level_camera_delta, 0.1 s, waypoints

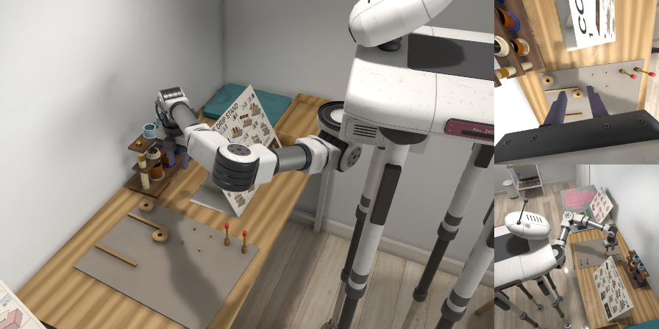R -196 885 1074, 0 100 1, 92 0 -39, 38. Base. Camera 1126, 1 64 77, 100 -1 0

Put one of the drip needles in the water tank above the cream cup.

R543519430499503500496 B500500500
